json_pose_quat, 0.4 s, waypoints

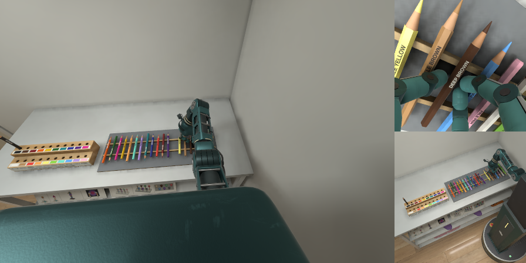R 52 550 35, 14 0 -99, 99 -2 14, 13, tips 0 -26 152, 8 4 153, -8 5 153. Base. Head 85 52. Camera 37 75 717, 5 61 -79, 100 -9 0
{"arm": {"position": [0.052, 0.550, 0.035], "rotation": [0.050, 0.711, 0.700, 0.047], "gripper": 0.013, "thumb": [0.000, -0.026, 0.152], "index": [0.008, 0.004, 0.153], "middle": [-0.008, 0.005, 0.153]}, "base": [0.000, 0.000, 0.000], "head": [1.483, 0.906]}

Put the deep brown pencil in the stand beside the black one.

{"arm": {"position": [0.051, 0.550, 0.033], "gripper": 0.009, "thumb": [0.000, -0.020, 0.152], "index": [0.007, 0.004, 0.153], "middle": [-0.007, 0.004, 0.153]}, "head": [1.481, 0.907]}
